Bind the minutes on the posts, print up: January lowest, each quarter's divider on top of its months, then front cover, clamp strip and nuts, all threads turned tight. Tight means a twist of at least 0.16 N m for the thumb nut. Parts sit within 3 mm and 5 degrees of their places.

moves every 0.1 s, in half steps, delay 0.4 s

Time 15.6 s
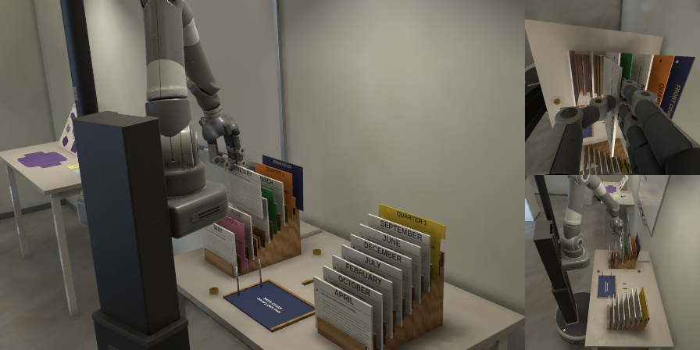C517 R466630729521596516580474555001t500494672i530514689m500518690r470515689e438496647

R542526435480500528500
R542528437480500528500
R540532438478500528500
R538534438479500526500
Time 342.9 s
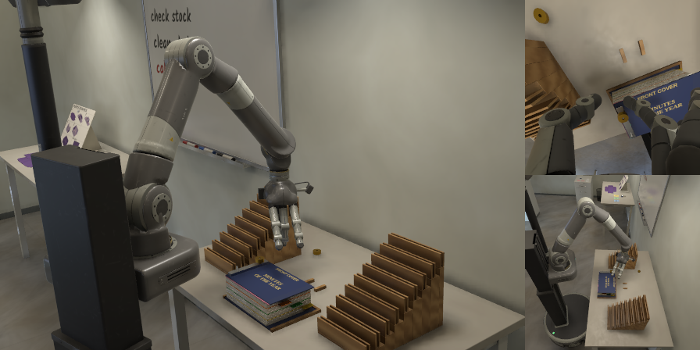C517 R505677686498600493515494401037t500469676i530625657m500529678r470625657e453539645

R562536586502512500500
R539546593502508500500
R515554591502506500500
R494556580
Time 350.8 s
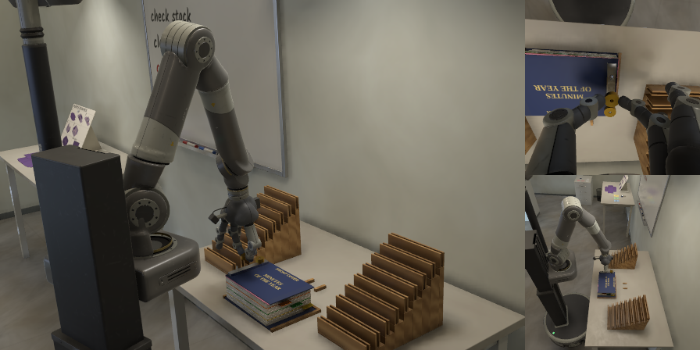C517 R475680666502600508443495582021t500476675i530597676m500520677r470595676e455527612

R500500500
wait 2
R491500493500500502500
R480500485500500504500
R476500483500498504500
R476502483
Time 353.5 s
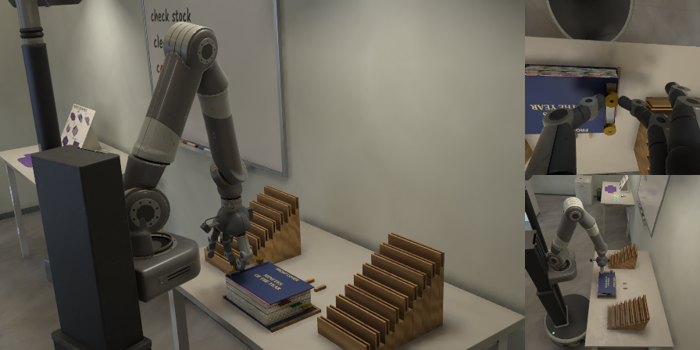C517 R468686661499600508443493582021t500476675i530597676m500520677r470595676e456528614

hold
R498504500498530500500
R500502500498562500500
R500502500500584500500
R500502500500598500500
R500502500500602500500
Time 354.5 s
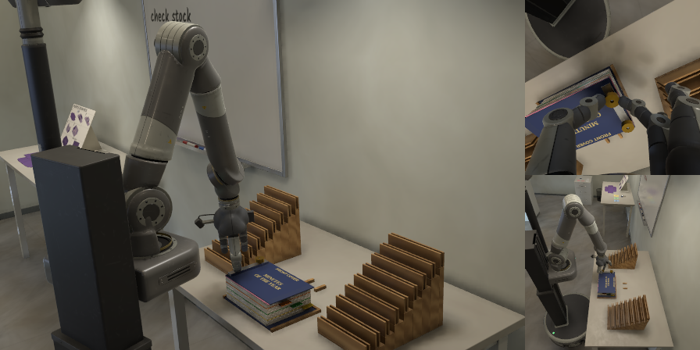C517 R469686661503600506500494600021t500476675i530597676m500520677r470595676e450527619

R502502498498608500500
R502504498500608498500
R504502499500608498500
R504502497500608500500
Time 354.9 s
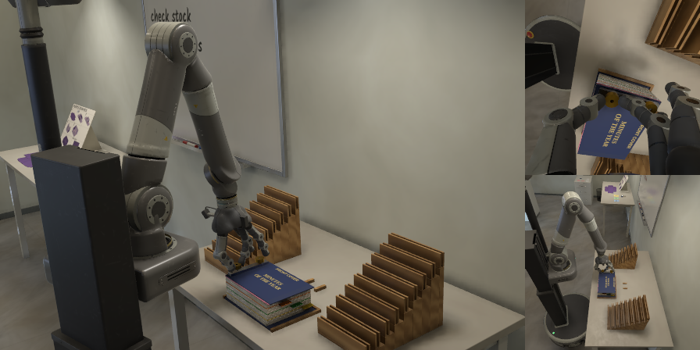C517 R469686661507600502572494569021t500476675i530597676m500520677r470595676e443527625

R502504496500610500500i500499500m500485495
R502502496498610500500
R502502496498608500500
R500504496500608500500t500512496i500499500
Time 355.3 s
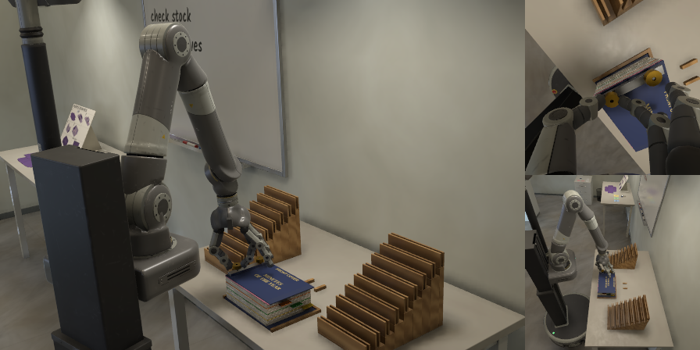C517 R469686661506600497600494505021t500476675i530597676m500520677r470595676e439528630

R500502496500608498500
R500502496498608500500
R500504496498608500500e495506511
R500504496500596500500
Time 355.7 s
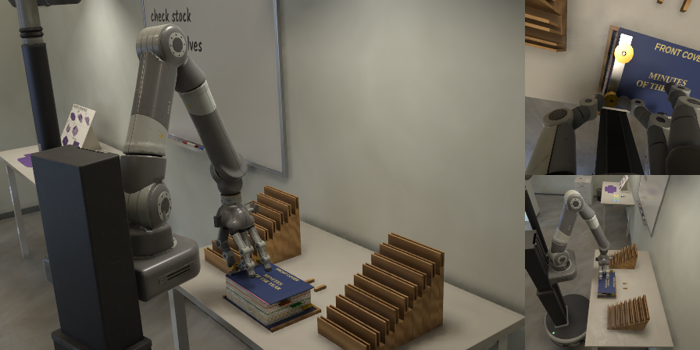C517 R469686661501600493571494429021t500475675i530596676m500519677r470595676e436529635

R499502494500578500500
R499502496498548500500
R500502496498520500500
hold
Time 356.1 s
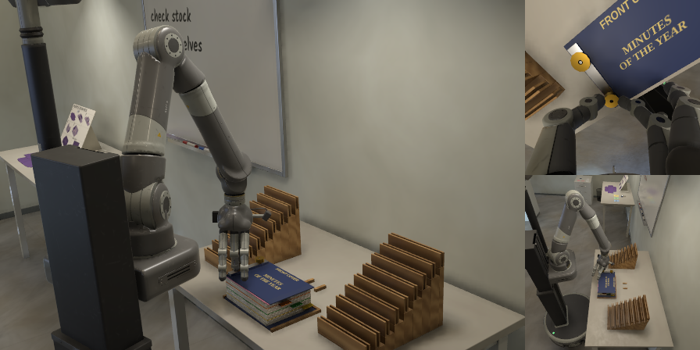C517 R469686661495600494486493401021t500475675i530595676m500519677r470595676e434530638

hold
R499502496t500507498m500491498
R498502498498500498500t500501500m500498500
R498502498499500496500t500499500m500501500
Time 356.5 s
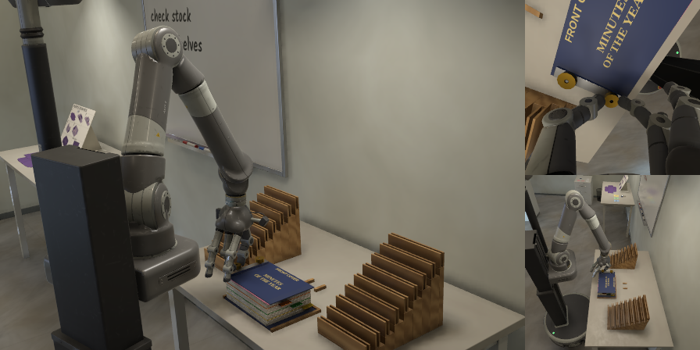C517 R469686661494600496450493414021t500475675i530595676m500519677r470595676e432530639

R498500498499494496500t500498500m500502500
R498500498498470498500t500497500m500504500
R498502498500444498500t500497500
R500500500500420500500
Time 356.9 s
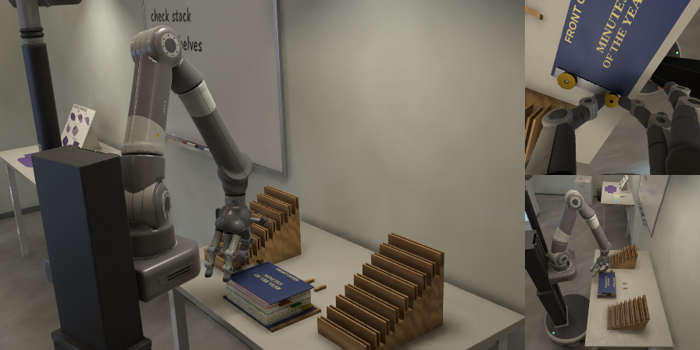C517 R469686661495600496449494414022t500474675i530595676m500520678r470595676e432530639

R500500500500404500500
R502500500500398500500t500499499
R502500500500398500500t500501500i500514493m500503500r500514493
R500500500500398500500i500520489r500520489
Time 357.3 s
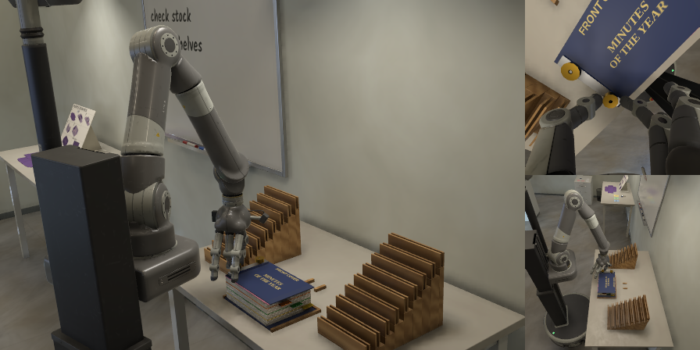C517 R468686661498600494478494403030t500470676i530595676m500523678r470595676e431530638

R500500500500398500500t500500501i500522486m500503500r500522486
R502498502500398502500i500516489r500516489
R502500500500398502500i500511491r500511491
R500500500500398500500i500507494
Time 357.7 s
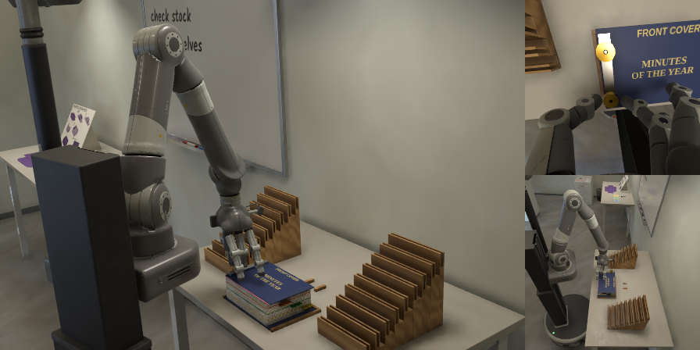C517 R469686661503600494545494411031t500470675i530597675m500524678r470597675e434529635

R500500500502398500500r500502498
R500500502502398502500i500505496r500505496
R500500500500398502500r500505496
R500500500500398500500r500504496
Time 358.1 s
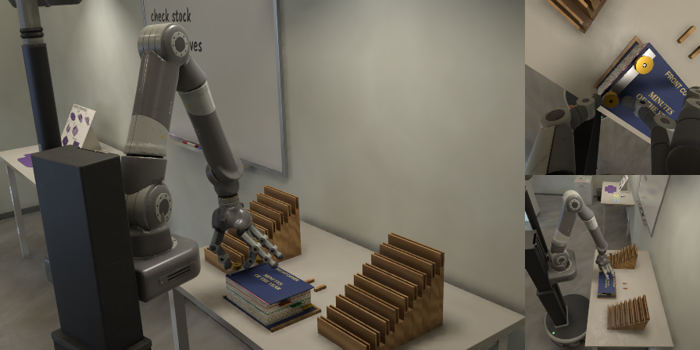C517 R469686661506600498598494480034t500470676i530622660m500527678r470622660e438528630

R498500500500398500500i500501499
R498500500500398500500r500502498
R500500500500398502500r500503497
R500500500500398502500e544506471
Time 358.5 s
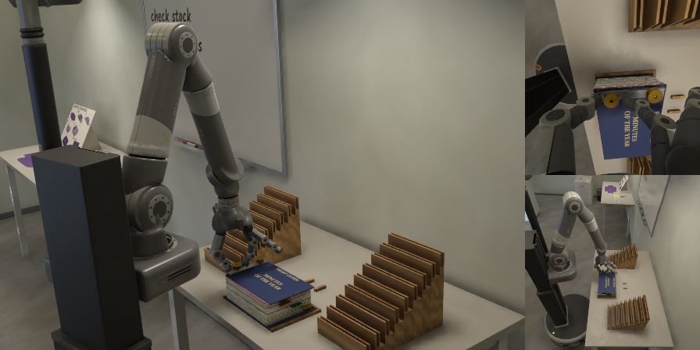C517 R469686661505600502588495547034t500470676i530623658m500527678r470623658e443527625

R500500500500398502500r500504496
R500500500500400500500
R498500500502398500500
R498500500502398502500r500503497
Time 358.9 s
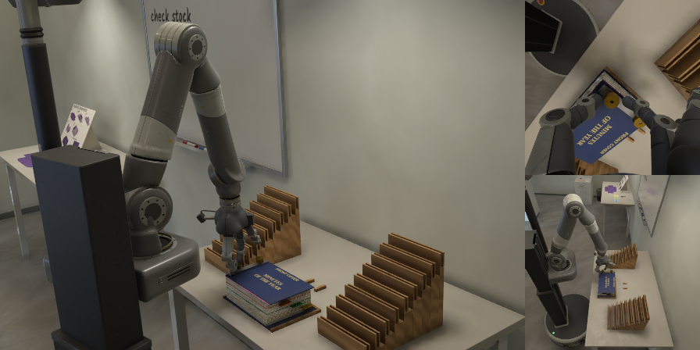C517 R469686662501600505517495598034t500470676i530625657m500527678r470622660e450527620

R500500498500398502500
R502500500500398500500
R500502500500398500500
R500500498500398500500r500503497
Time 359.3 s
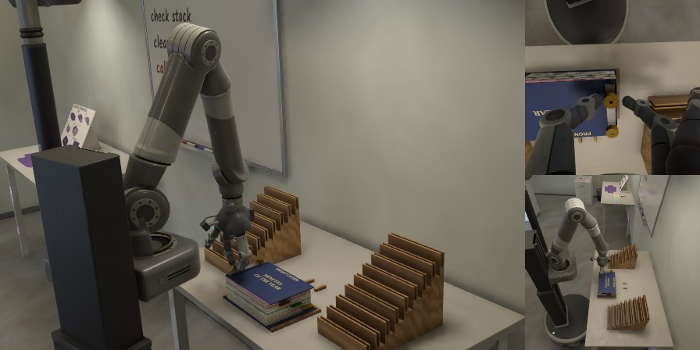C517 R468686661497600505442494581034t500470676i530625657m500527678r470621660e458529614

R500500498500400500500
R500500500500414500500
R500500500500432500500r500503497
R500500500500462500500
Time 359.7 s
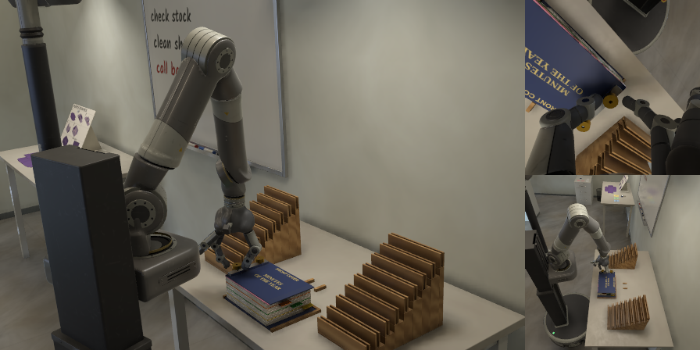C517 R468686661494600500401494515034t500470676i530625657m500527678r470620661e467532610

Rr500503497
R500500500500500500500r500506494
hold
Rt500505500m500496500
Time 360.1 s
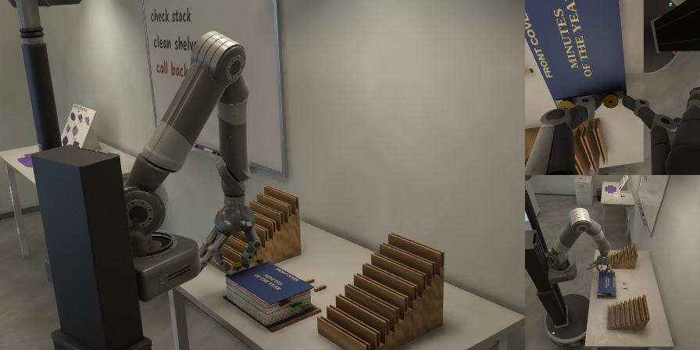C517 R468686661495600497410494456034t500470676i530625657m500527678r470619662e472535607

Rt500506500m500495500
Rm500495500
Rt500500499m500495500
Rt500503499m500498499r500506495
Rt500506498i500497503m500494498r500504497
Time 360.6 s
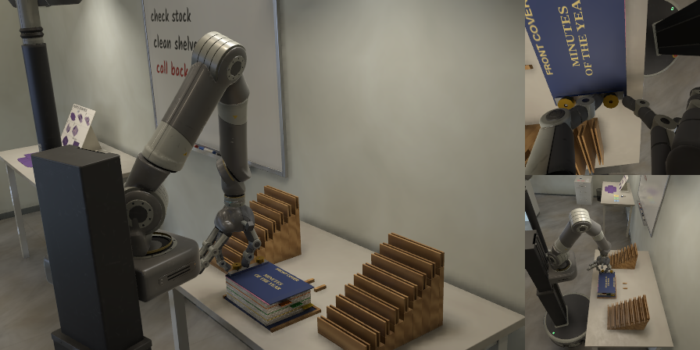C517 R468686661495600497411494455033t500471676i530625657m500527678r470619662e473535607

Rt500510497i500493506m500490496r500499501
R498500500t500510497i500493506m500489496r500493506
Rt500510497i500492506m500489496r500491507
Rt500510497i500492506r500491507
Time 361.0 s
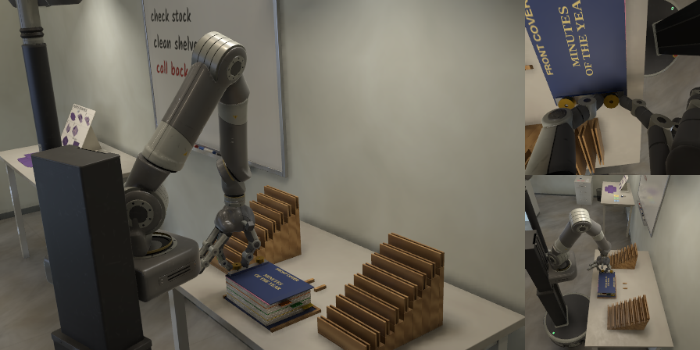C517 R468686661495600497411494455026t500472676i530625657m500522678r470619662e473535607

Ri500492506r500493505
Ri500492505r500494504
R498500500500504500500i500492505r500497502
R498500500500528500500i500493504r500497502
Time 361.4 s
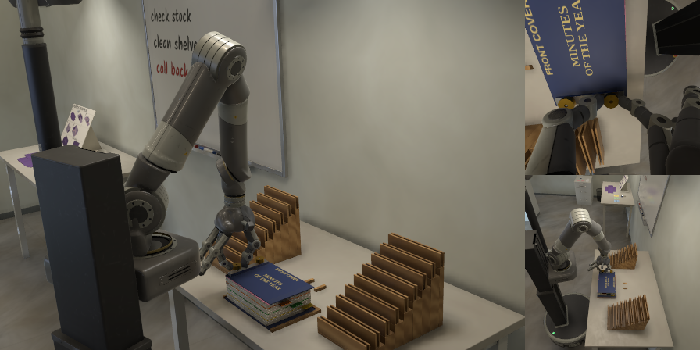C517 R468686661495600497411494455023t500474676i530617663m500520677r470616664e473535607

R498500500500558500500i500493504r500496502
R498500500500582500500
R498500500500598500500i500495503
R500500500500604500500i500496502r500496502
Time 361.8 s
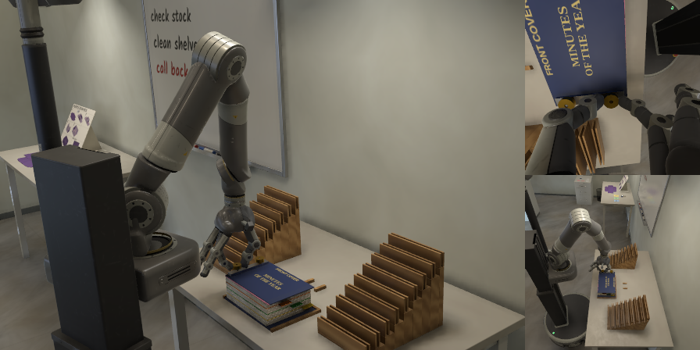C517 R468686661495600497410494457023t500474676i530607670m500520677r470608670e472535607

R500500502500604500500r500495503
R500498502500604500500
R502500502500606500500
R500500500500604500500i500498500
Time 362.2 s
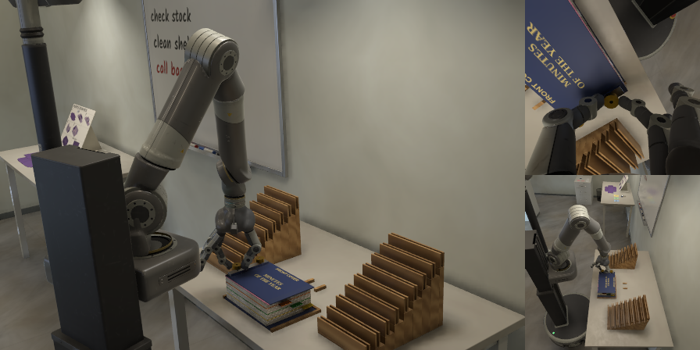C517 R468686661494600501401494514023t500474676i530601674m500520677r470604672e467533610

R500498500500604500500
R502500500500604500500
R502498500500604500500i500499501
R500498500500604500500
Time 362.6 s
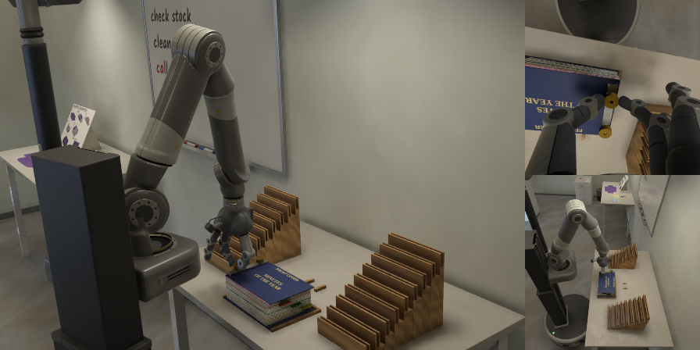C517 R468686661496600504442494582022t500475676i530598675m500520677r470600675e460530614

R500500500498604500500
R502498498498604500500
R502498498500606498500
R500500498500604498500
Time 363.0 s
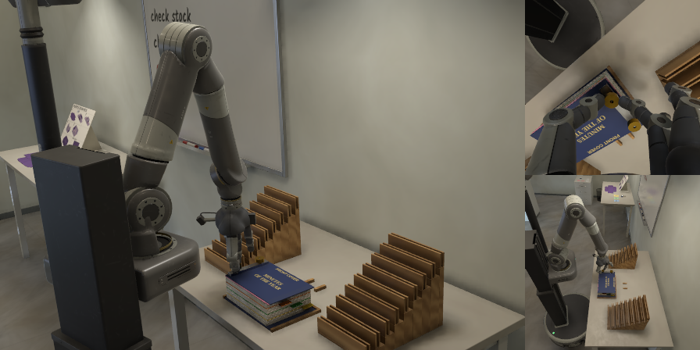C517 R469686662500600506509494599021t500475676i530595676m500520677r470599675e452528619

R500500500500604500500
R500498498498604500500e479502520
R500498498498604500500
R500500498500604498500
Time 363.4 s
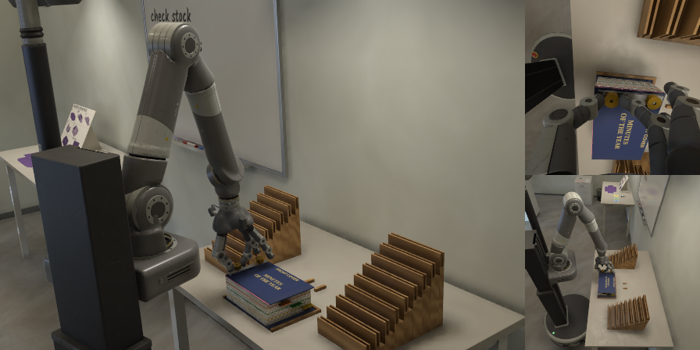C517 R469686661504600503585495553021t500475676i530595677m500520677r470599675e444527625

R500498498500604498500
R500498498500604500500
R500500498500604500500
R500500498500604500500
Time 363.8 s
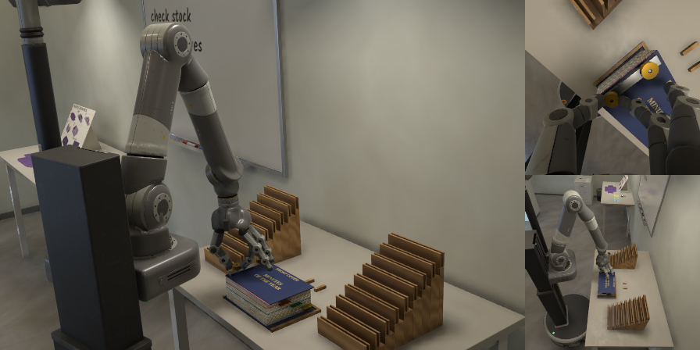C517 R469686661505600498597495475021t500475676i530595677m500520677r470599675e439528630

R500498498498604500500
R500498498498604500500
R500500498500602500500
R500500498500590500500
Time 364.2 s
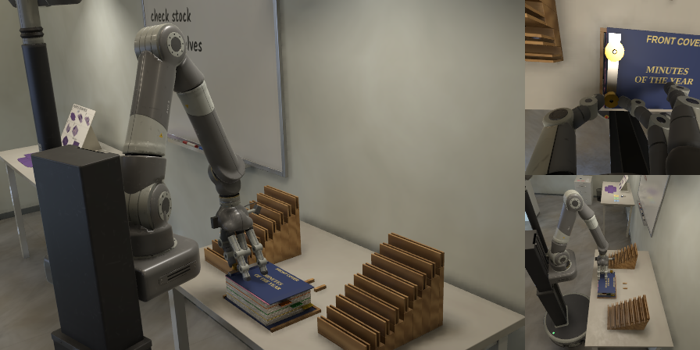C517 R469686661503600495549494413021t500475676i530595677m500519677r470599675e435529634

R500498498500570500500
R500498498500538500500
R500500496500512500500
hold
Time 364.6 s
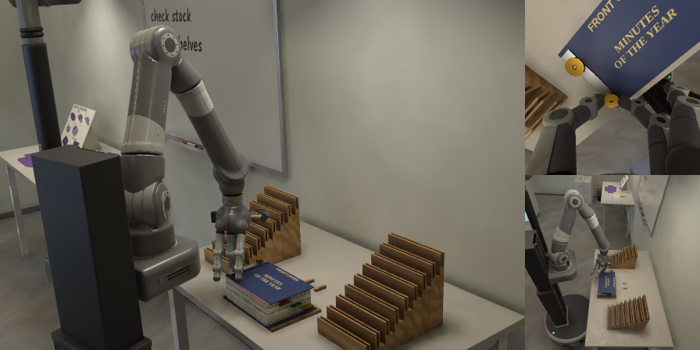C517 R468686661498600494471494404021t500475676i530595677m500519677r470599675e431530639

hold
Rt500507498m500493498
Rt500502499m500498499
Rt500499500m500501500
